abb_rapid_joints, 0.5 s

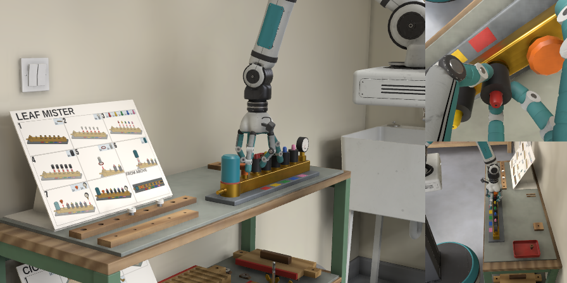R joints 2 42 120 0 18 8, 486 -13 96, 0 0 -100, 98 -18 0, 25, tips 0 -19 146, 89 -29 145, 12 17 146, -13 18 147, -89 -29 145. Torso joints 859. Camera -163 1670 441, 42 -89 -16, -90 -43 1
MoveAbsJ [1.9,42.2,120.2,0.0,17.5,8.4], vmax, fine, tool0;
g_MoveTo 25.1;
Set_thumb [0.0,-18.9,145.5];
Set_index [89.0,-28.8,145.1];
Set_middle [12.2,17.3,146.0];
Set_ring [-12.7,17.6,146.8];
Set_little [-89.3,-28.7,145.1];
Set_torso [859.2];

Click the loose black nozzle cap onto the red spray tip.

MoveAbsJ [1.9,43.7,119.6,0.0,16.7,8.5], vmax, fine, tool0;
g_MoveTo 10.4;
Set_thumb [0.0,8.7,125.9];
Set_index [89.4,-28.9,145.1];
Set_middle [-6.6,-3.9,128.9];
Set_ring [6.3,-7.4,126.8];
Set_little [-88.9,-28.5,145.3];
